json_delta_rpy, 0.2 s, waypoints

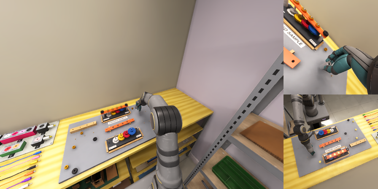R 568 -108 82, 1 0 -100, 100 2 1, 10, tips 13 26 104, 20 49 105, 5 50 105. Base. Camera 21 121 624, 76 -35 -55, -42 -91 0

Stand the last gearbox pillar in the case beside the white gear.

{"arm": {"position": {"x": -30.4, "y": 52.6, "z": 15.2}, "rotation": {"roll": 0.0, "pitch": 0.1, "yaw": 0.0}, "grip": 0.00, "thumb": {"thumb_x": 0.4, "thumb_y": 5.5, "thumb_z": -1.5}, "index": {"index_x": -0.8, "index_y": -3.1, "index_z": -1.1}, "middle": {"middle_x": -0.1, "middle_y": -2.2, "middle_z": -0.3}}}
